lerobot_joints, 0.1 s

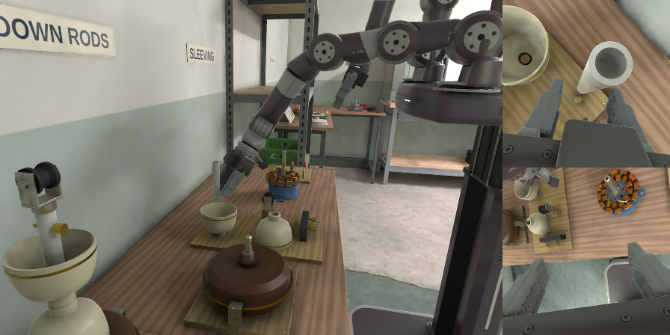R joints -3 -7 35 141 -51 -25 -121, 326 -99 341, 42 36 -84, 5 -93 -37, 94. L joints -11 92 -8 62 108 -27 -67, 653 176 90, 45 35 -82, 62 -79 0, 55. Torso joints 852. Base. Camera 380 1027 431, 20 -93 -29, -98 -22 1
{"right_j1.pos": -3.4, "right_j2.pos": -7.1, "right_j3.pos": 34.6, "right_j4.pos": 141.2, "right_j5.pos": -51.4, "right_j6.pos": -25.3, "right_j7.pos": -121.4, "right_grip.pos": 100, "left_j1.pos": -10.6, "left_j2.pos": 92.0, "left_j3.pos": -7.7, "left_j4.pos": 61.9, "left_j5.pos": 108.3, "left_j6.pos": -26.9, "left_j7.pos": -67.2, "left_grip.pos": 59, "t1.pos": 851.8, "forward.pos": 0.0, "left.pos": 0.0, "turn_left.pos": 0.0}

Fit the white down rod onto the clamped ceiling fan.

{"right_j1.pos": -3.4, "right_j2.pos": -7.2, "right_j3.pos": 34.7, "right_j4.pos": 141.2, "right_j5.pos": -51.3, "right_j6.pos": -25.3, "right_j7.pos": -121.4, "right_grip.pos": 100, "left_j1.pos": -9.9, "left_j2.pos": 94.1, "left_j3.pos": -8.7, "left_j4.pos": 58.9, "left_j5.pos": 111.0, "left_j6.pos": -27.1, "left_j7.pos": -70.9, "left_grip.pos": 59, "t1.pos": 851.8, "forward.pos": -0.2, "left.pos": 0.2, "turn_left.pos": 0.0}
